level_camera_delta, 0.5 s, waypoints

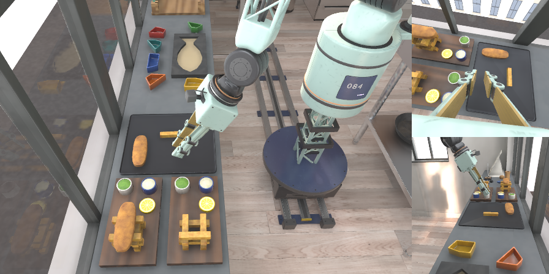R -74 692 545, -50 86 -4, -6 1 100, 26. Camera 793, 0 76 64, 100 -1 0

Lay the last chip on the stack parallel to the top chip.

R470531625501500500500
